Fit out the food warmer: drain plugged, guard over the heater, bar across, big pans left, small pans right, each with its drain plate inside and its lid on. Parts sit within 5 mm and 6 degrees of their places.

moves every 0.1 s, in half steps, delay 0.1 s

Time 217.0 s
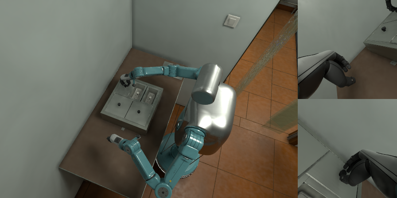C558 R473815476499600500408499538022t515528624i521566625m504564625e565780489 L464803354482598510586521453028t515475625i522431625m504431626e537781282

R527458518494504498500
R555466532486510495500
R579480543478516494500e557506553
R591486545473520495500e570510556
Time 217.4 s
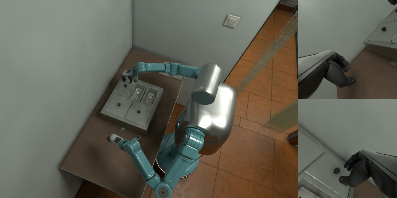C558 R479807480501600495409503542030t515525624i521569625m504570625e568779494 L464803354482598510586521453028t515475625i522431625m504431626e537781282

R592486546470522492500
R592486546470522492500
R594488547470520492500
R597490550473518492500
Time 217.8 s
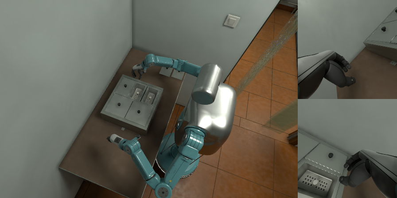C558 R498803489502597475417516553030t515525624i521569625m504570625e583781505 L464803354482598510586521453028t515475625i522431625m504431626e537781282

R596492554477518493500
R593498557481514494500
R591504560486508495500
R587508565
